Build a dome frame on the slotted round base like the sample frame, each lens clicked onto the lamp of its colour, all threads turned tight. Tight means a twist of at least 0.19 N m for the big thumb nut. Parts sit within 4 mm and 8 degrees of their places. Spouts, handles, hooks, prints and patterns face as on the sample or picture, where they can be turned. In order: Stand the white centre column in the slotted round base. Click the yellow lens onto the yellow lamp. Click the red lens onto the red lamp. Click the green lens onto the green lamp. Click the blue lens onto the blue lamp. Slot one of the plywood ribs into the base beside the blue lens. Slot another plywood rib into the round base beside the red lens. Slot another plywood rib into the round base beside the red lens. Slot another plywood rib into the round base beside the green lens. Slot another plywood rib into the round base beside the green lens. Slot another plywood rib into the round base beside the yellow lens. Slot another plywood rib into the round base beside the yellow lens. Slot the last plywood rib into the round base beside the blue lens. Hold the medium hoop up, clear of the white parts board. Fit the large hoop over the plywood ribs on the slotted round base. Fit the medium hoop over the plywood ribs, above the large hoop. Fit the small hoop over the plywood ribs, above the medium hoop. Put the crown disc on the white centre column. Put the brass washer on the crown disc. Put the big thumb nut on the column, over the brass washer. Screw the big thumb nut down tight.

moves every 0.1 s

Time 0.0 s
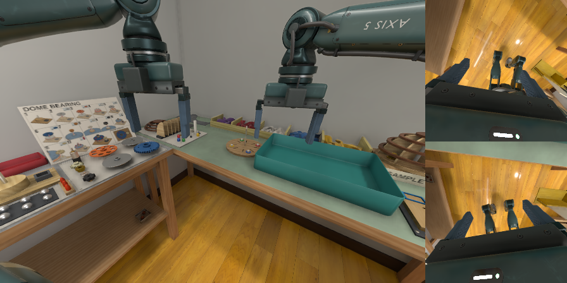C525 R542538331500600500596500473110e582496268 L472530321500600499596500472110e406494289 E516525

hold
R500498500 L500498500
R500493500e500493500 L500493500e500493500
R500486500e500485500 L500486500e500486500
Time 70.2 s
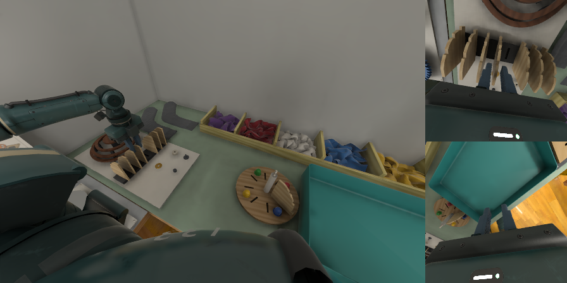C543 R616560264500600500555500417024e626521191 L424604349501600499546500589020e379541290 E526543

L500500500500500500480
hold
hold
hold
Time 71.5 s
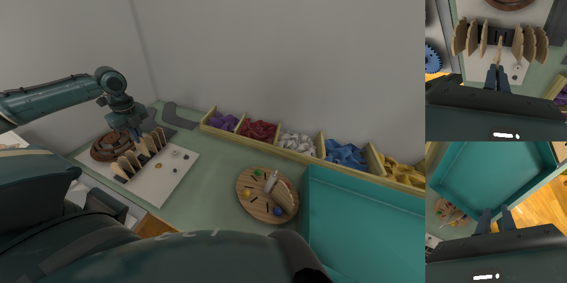C543 R616560264500600500555500417024e626521191 L435590346500600500560500580004e381540294 E526543

L559487485500531499500e520493534
Re500499499 L563487484499536500500e526488539
L563487484500538500500
L562486484500540500500
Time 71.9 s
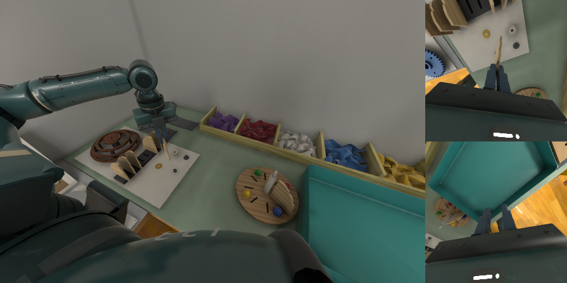C543 R616560264500600500555500417024e626521191 L461585339499600500591501541004e392536310 E526543

L562487483499542499500
L561487484500542499500
L560487484500542500500e552485533
L559487484500542500500e554485528
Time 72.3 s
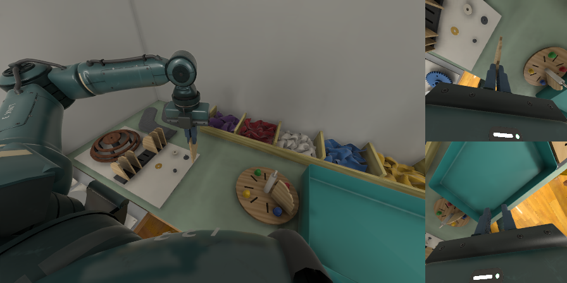C543 R616560264500600500555500417024e626521191 L487579332499600499598501480004e412531326 E526543

L559487485500542499500e557488523
L559487485500542499500e558489518
L559487484500542500500
L561487483500542500500
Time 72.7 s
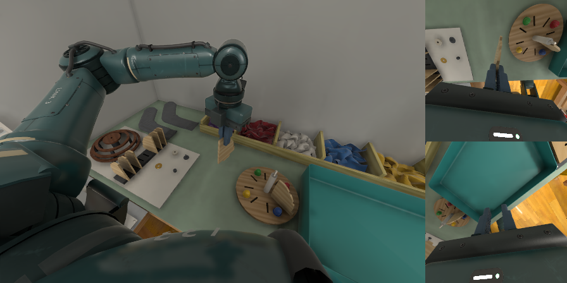C543 R616560264500600500555500417024e626521191 L512574325499600499567500426004e438525334 E526543

L562487483500541500500
L561487484500539500500
L560488484500536499500
L558493485500532499500e557495487
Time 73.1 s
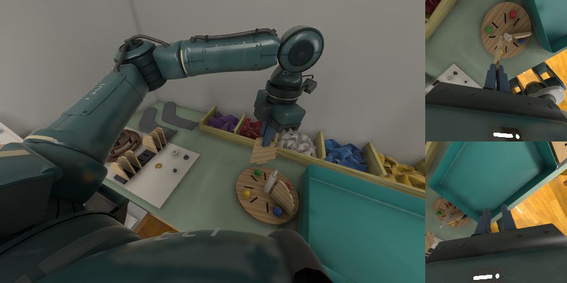C543 R616560264500600500555500417024e626521191 L538568317499600499516499401004e465523333 E526543

L555500486500528499500e553498484
L546508488500522500500e544503484
L536517491500516500500
L523530496501509499500
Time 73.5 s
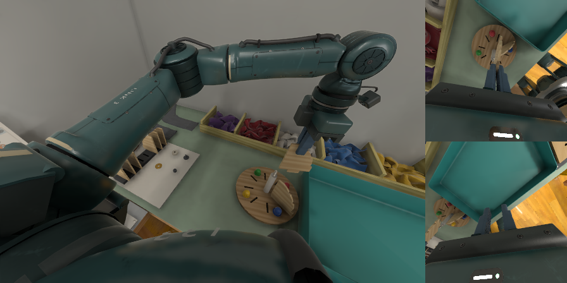C543 R616560264500600500555500417024e626521191 L558571312498600499482499402004e485524326 E526543

L512543498501504499500
L504554500500502499500
L501557500e501529503
L499547500500500500500e499522502
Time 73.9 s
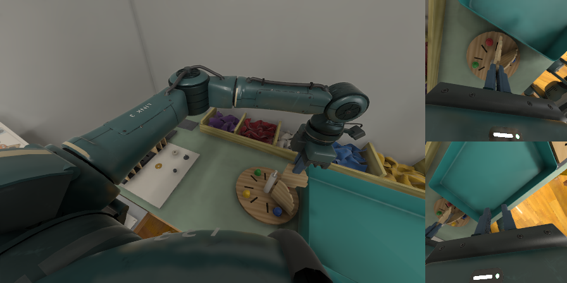C543 R616560264500600500555500417024e626521191 L562592311499600499477499403004e488536327 E526543

L499532500e500515501
L499516500e500508501
L500505500e500503501
L500500500e500500499
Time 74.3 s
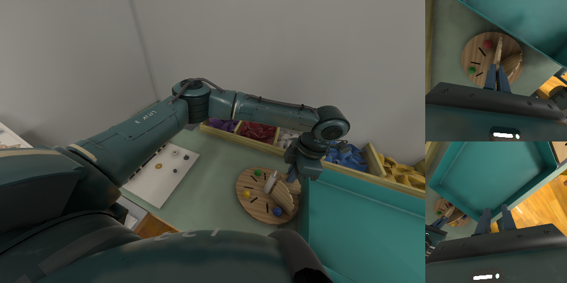C543 R616561264500600500555500417024e626521191 L561601311499600499477499403004e488540327 E526543

Le500499500
hold
hold
L500501500
L500503500
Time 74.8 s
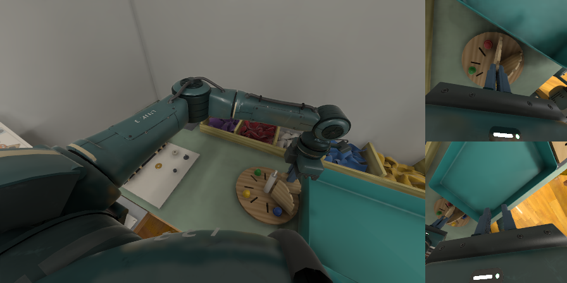C543 R616560264500600500555500417024e626521191 L561601311499600499478499403004e488540327 E526543

L500505500
L500506500
L500507500
L500508500
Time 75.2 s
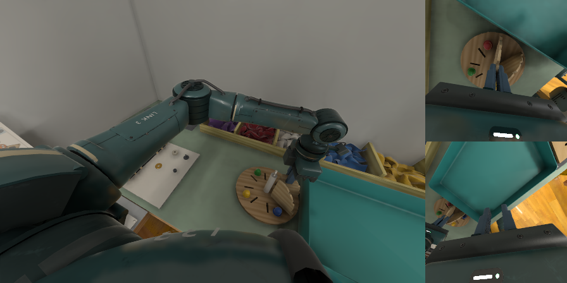C543 R616560264500600500555500417024e626521191 L561604311499600499478499403004e488541327 E526543

L500507500
L500506500
hold
hold
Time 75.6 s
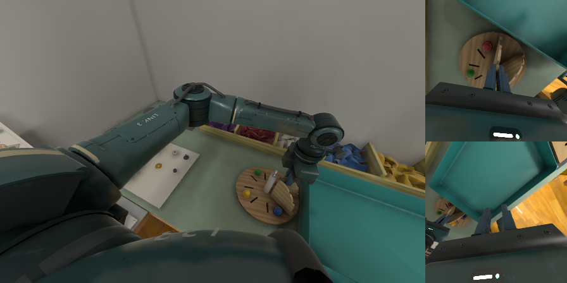C543 R616560264500600500555500417024e626521191 L561606311499600499478499403004e488543327 E526543

hold
L500501500500500500511
hold
hold
hold
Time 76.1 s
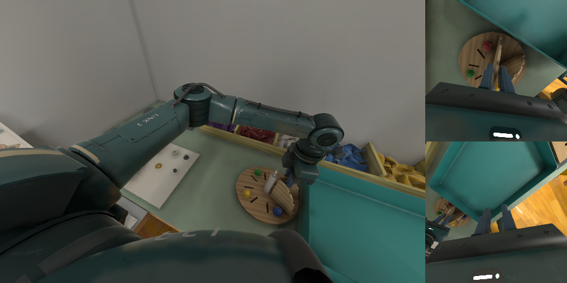C543 R616560264500600500555500417024e626521191 L561606311499600499478499403015e488543327 E526543

L500495500
L500487500
L499476501
L497467501
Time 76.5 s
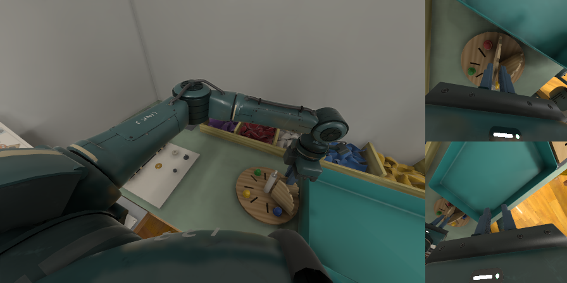C543 R616560264500600500555500417024e626521191 L561601311499600499478499403015e488540327 E526543

L491465504e491479504
L481472508500501500500
L468483513500502500500
L455493518500502500500
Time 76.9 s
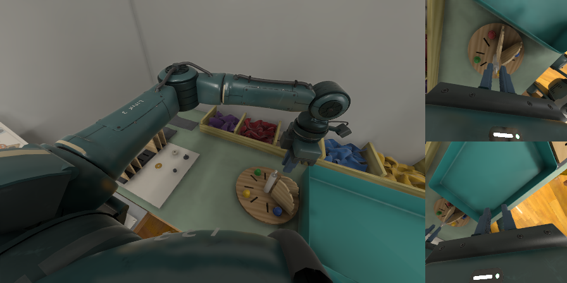C543 R616560264500600500555500417024e626521191 L553589314500600500476500403015e479533331 E526543

L447498521500503500505
L442499523500504500500e440500513
L440500523500504500500e437499508
L439500524500504501500e438498502
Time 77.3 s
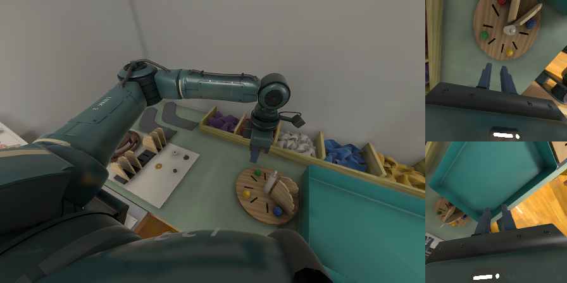C543 R616561264500600500555500417024e626521191 L529589324501600500471500404020e454534336 E526543

L439500524499504501500
L439499524499504501500
L439500523500505501500
L439500523500505501500
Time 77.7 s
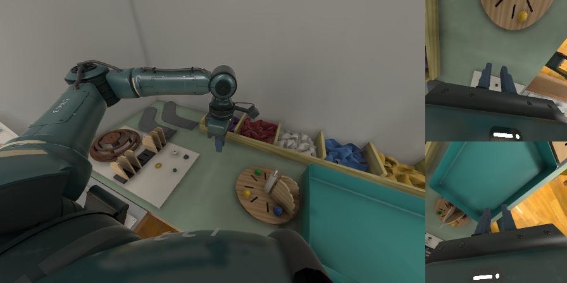C543 R616560264500600500555500417024e626521191 L504588334500600499465499406020e428534333 E526543

L439500524500504500500e445500477
L439499524500504500500
L440499523500504500500
L439500523500504501500
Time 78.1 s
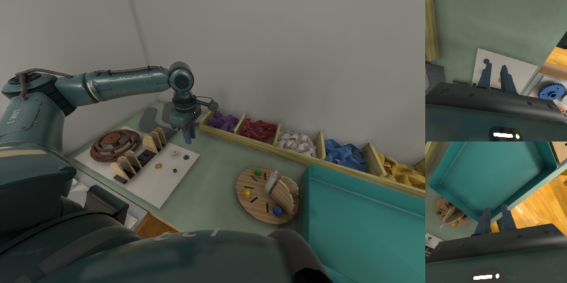C543 R616560264500600500555500417024e626521191 L478588345501600499459500409020e405536322 E526543

L439500524500504501500
L440499523500504501500
L440499523
L441499523500502500500
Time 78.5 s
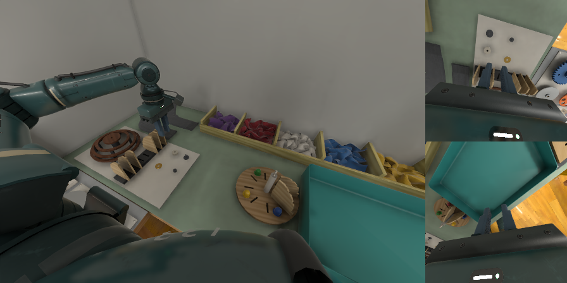C543 R616560264500600500555500417024e626521191 L452588355501600499455499411020e392538310 E526543

L448503520
L458509516
L472515511
L484519507
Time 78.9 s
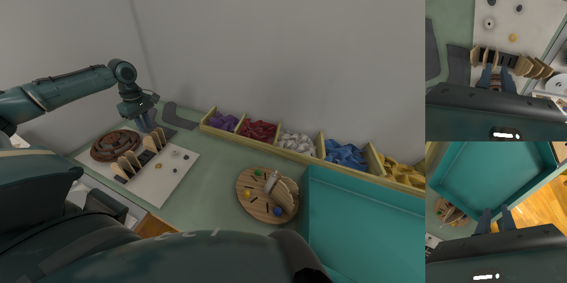C543 R616560264500600500555500417024e626521191 L434591363501600499454499411020e387540304 E526543

L492517504
L497509501
L500502500
hold
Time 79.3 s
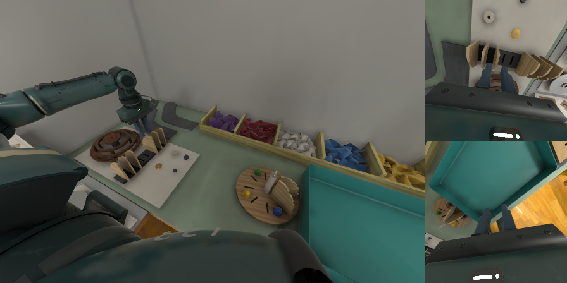C543 R616560264500600500555500417024e626521191 L431596363501600499454499411020e386540303 E526543

hold
hold
hold
L501500500
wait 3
L500507500
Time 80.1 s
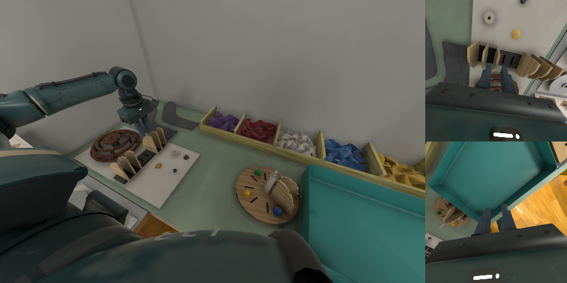C543 R616560264500600500555500417024e626521191 L432596364501600499454500411020e386540303 E526543

L499514500
L499518500
L499517500
L500513500
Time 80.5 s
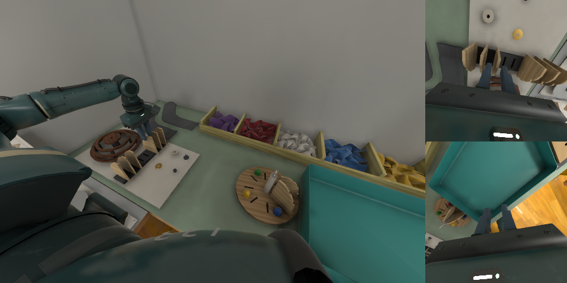C543 R616560264500600500555500417024e626521191 L432602363501600499454499411020e386541303 E526543

L500508500
L500504500
hold
hold
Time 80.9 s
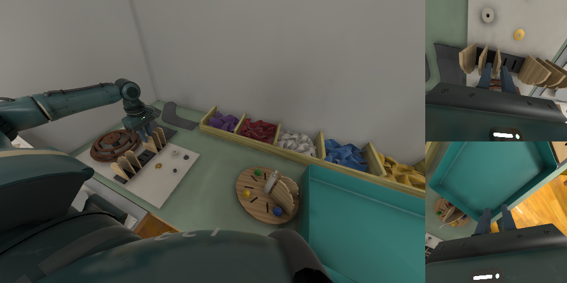C543 R616560264500600500555500417024e626521191 L432604363501600499454500411020e386541303 E526543

L500500500500500501480
hold
hold
hold
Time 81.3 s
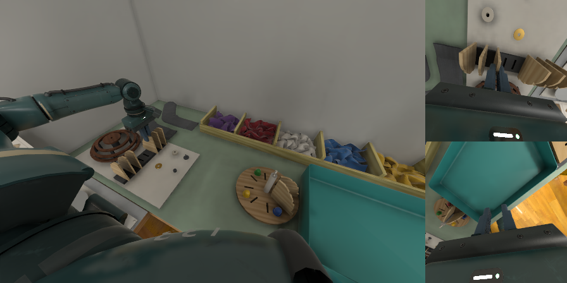C543 R616560264500600500555500417024e626521191 L431604363500600499454499411005e387541304 E526543

hold
hold
L500491500
L501481499
L506472497
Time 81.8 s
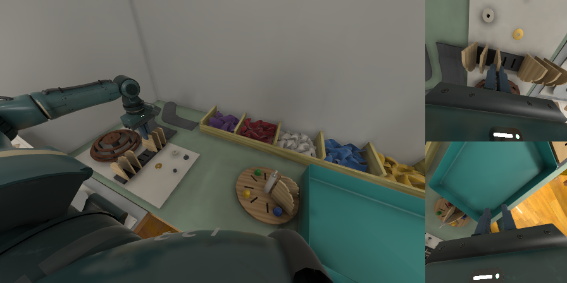C543 R616560264500600500555500417024e626521191 L432601363500600499454499411004e386541303 E526543

L514470495
L528476492
Re500500501 L541484487500501500500e511494514
L552488483500505500500
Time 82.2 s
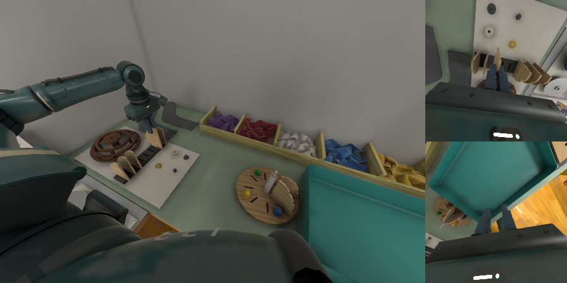C543 R616560264500600500555500417024e626521191 L443591360500600499453499412004e389539307 E526543

L560488481500511499500
L563489480500520499500
L563489480500527500500
L563489480500532500500e539490531
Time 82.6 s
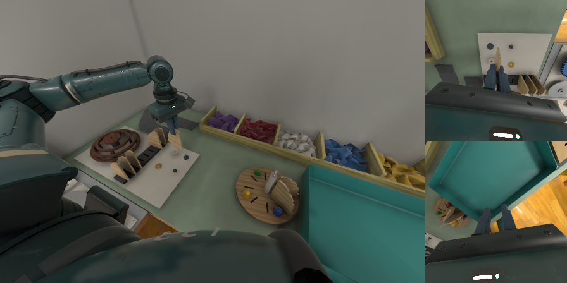C543 R616560264500600500555500417024e626521191 L469585351500600500431500427004e401537319 E526543

L564488480500535499500
L563488480500538499500
L563488479500540500500
L563488480500540500500e556490521
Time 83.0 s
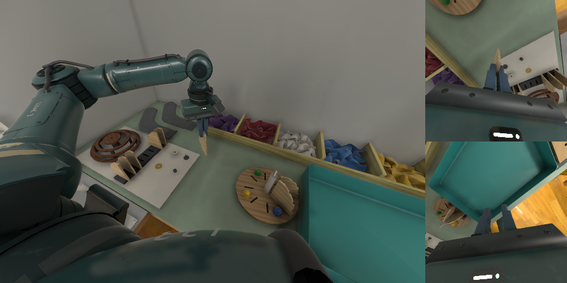C543 R616560264500600500555500417024e626521191 L496581342500600500403500475004e421533331 E526543

L563488480500541500500e558489516
L563488480500541499500e560491511
L563488480500540499500e562492506
L563488480500538499500
